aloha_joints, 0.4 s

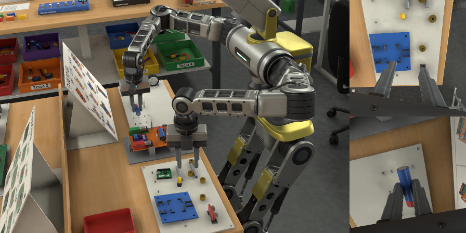R joints 102 42 -110 98 -83 76 -31, 465 -193 65, 0 0 -100, 100 -9 0, 17. L joints 123 60 -122 101 -75 85 -74, 436 317 151, 0 0 -100, -94 34 0, 38. Torso joints 401. Base. Camera 769 1293 948, -25 -81 -53, -95 32 -5
[2.152, 1.044, -2.125, 1.767, -1.302, 1.481, -1.287, 0.34, 1.773, 0.731, -1.926, 1.704, -1.450, 1.331, -0.548, 0.15, 0.401, 0.000, 0.000, 0.000]

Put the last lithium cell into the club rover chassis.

[2.153, 1.044, -2.125, 1.767, -1.301, 1.482, -1.288, 0.34, 1.864, 0.590, -1.865, 1.795, -1.360, 1.395, -0.331, 0.00, 0.400, 0.000, 0.000, 0.000]
